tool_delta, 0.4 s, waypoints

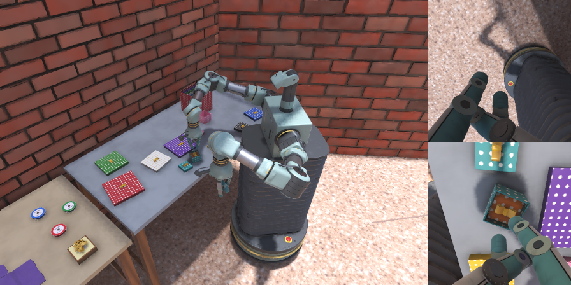R -115 1012 1171, 0 100 1, -28 -1 96, 30, tips 0 34 130, 13 13 155, -15 8 155. L 20 851 730, 0 100 0, -76 0 66, 32, tips 0 -34 130, 16 -14 157, -15 -7 155. Base. Camera 1936, 0 64 77, 100 1 0

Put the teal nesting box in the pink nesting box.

R501499498500500486500t500500500i500500500m500500500 L500500500500500500501t500500500i500500500m500500500 B500500500
